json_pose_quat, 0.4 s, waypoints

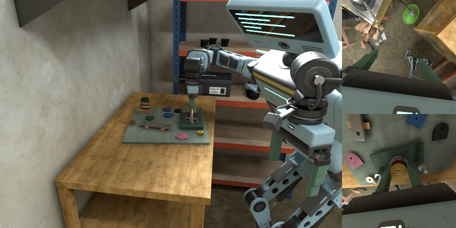R 400 -319 89, 1 0 -100, -27 -96 0, 45. L 429 418 244, 0 0 -100, 0 -100 0, 110. Base. Camera 786 801 575, -23 -89 -40, -97 25 0
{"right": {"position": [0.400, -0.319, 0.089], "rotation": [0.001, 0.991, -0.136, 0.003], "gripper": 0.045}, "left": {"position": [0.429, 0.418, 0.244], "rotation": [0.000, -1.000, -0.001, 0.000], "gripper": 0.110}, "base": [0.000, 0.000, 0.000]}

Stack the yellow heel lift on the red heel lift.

{"right": {"position": [0.400, -0.319, 0.082], "gripper": 0.036}}
